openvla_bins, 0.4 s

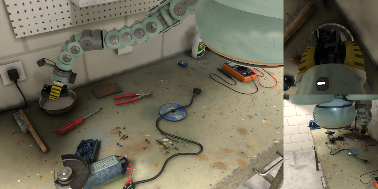R -353 -13 1014, -42 75 51, -8 -59 80, 58. Camera 667, 0 -81 -59

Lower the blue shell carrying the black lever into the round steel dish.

131 142 136 128 128 128 141
